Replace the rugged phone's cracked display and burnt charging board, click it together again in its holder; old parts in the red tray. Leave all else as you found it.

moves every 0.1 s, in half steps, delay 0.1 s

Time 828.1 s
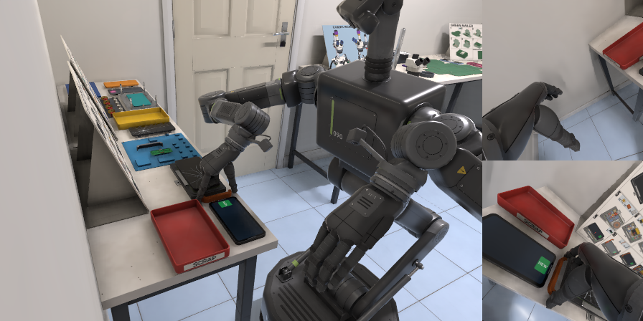C529 R492627436500600499412500452065t515492624i514600625m506545562r490542556l478542551e484597521 L546596349500600500586500552096t515512623i521394624m504394625r487393622l472396602e632585336

hold
R502488502
R502480502
R500472502t500499500i500501500m500499502r500500502l500499501e494478495
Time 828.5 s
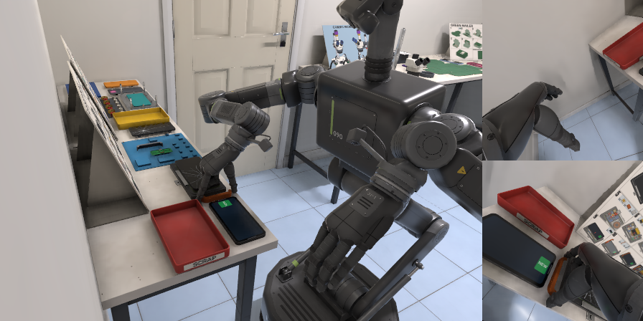C529 R492627436500600499412500452064t515493624i514600625m506545562r490542556l478542551e484597520 L546596349500600500586500552096t515512623i521394624m504394625r487393622l472396602e632585336

R500470502t500498500i500502500m500498507r500499504l500499503e492470499
R497468508i501503499m500498507r500497504l501498506e490460505
R490466517t500498499m500499507r500499506l501499504
R477470538m500500505
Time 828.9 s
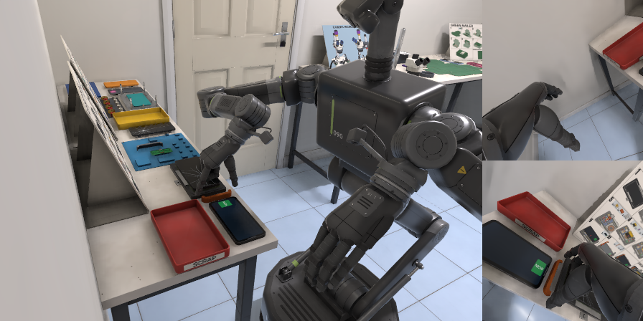C529 R492622437500600499412500452066t515492624i515601625m506543568r490540560l478541554e483591520 L546596349500600500586500552096t515512623i521394624m504394625r487393622l472396602e632585336

R463476561t500499500r500501503l500500502
R451488580m500501502r500500502
R446494592r500500502l500500502
R444498593
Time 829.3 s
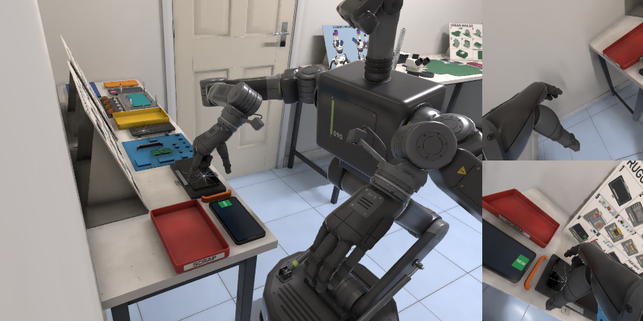C529 R486617445500600499412499452068t515490624i515603624m506543573r490540564l478540557e484587533 L546596349500600500586500552096t515512623i521394624m504394625r487393622l472396602e632585336

R444498591502500500500l500500501
R449500582
R458500569
R472502548l501499501
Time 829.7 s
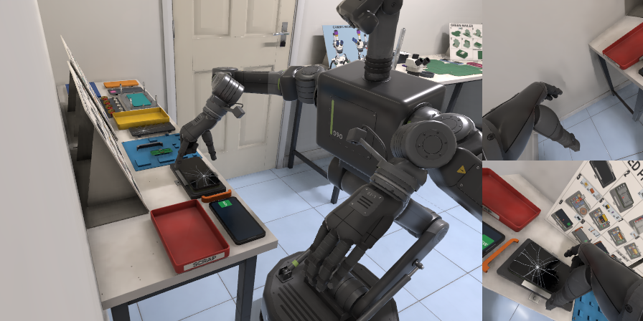C529 R474617464500600500412500452068t515490624i515603624m506544574r490540566l478540559e493582554 L546596349500600500586500552096t515512623i521394624m504394625r487393622l472396602e632585336

R481502532
R491500515
hold
hold
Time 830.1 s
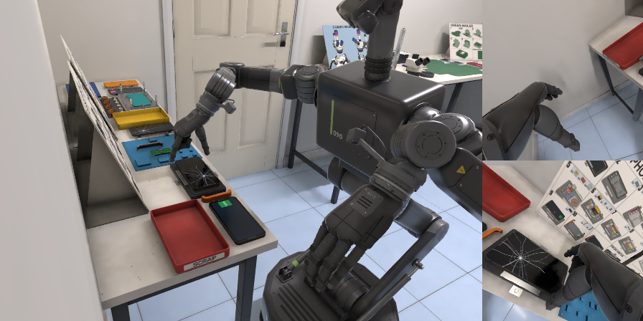C529 R469618471500600500412500452068t515490624i515603624m506544574r490540566l479539560e498580562 L546596349500600500586500552096t515512623i521394624m504394625r487393622l472396602e632585336

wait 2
Ri501501500m500500502
Rt500499500i503501500m499502516
Rt500498499i506502500m498515536
Ri507502500m499547545
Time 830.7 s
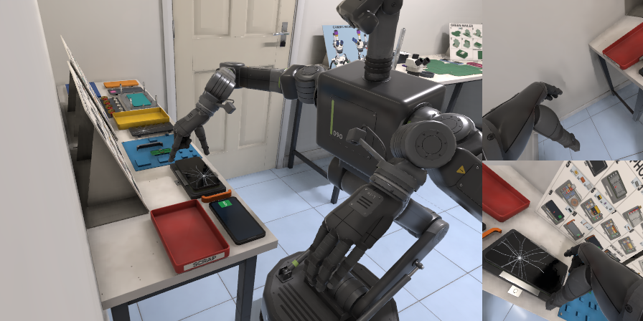C529 R469618471500600500412500452069t515490624i517604624m506543580r490540566l479539560e497580562 L546596349500600500586500552096t515512623i521394624m504394625r487393622l472396602e632585336

Rt500499500m501557532
Rm502543512
Rm501520500
hold
